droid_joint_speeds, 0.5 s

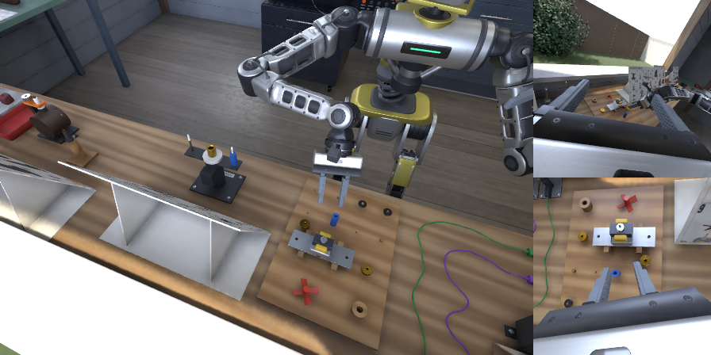R joints 70 46 -76 116 -131 78 60, 498 -148 111, 54 9 -84, 16 -99 0, 40. L joints 26 26 19 138 -101 80 0, 404 177 364, 66 -75 -7, -74 -66 10, 110. Torso joints 399. Base. Camera 952 -175 716, -61 -19 -77, -30 95 0

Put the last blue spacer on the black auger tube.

[-0.05, -0.12, -0.06, -0.09, -0.08, -0.07, -0.03, 0.64, 0.00, 0.00, 0.00, 0.00, 0.00, 0.00, 0.00, 0.00, -0.001, 0.000, 0.000, 0.000]
